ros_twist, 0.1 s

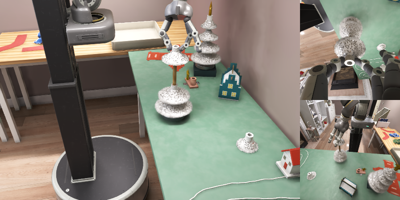R 408 -211 350, -12 -32 -94, 94 -34 -1, 25, tips 0 -26 176, 30 95 176, 0 22 178, -30 95 176. Camera 147 -1252 793, 12 83 -55, 99 -15 -2

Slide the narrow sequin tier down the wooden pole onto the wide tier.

twist: {linear: {x: -0.002, y: 0.000, z: -0.113}, angular: {x: 0.00, y: 0.00, z: 0.00}}
gripper: {position: 0.011}
thumb: {thumb_x: 0.000, thumb_y: 0.000, thumb_z: 0.000}
index: {index_x: 0.000, index_y: 0.000, index_z: 0.000}
middle: {middle_x: 0.000, middle_y: 0.000, middle_z: 0.000}
ring: {ring_x: 0.000, ring_y: 0.000, ring_z: 0.000}
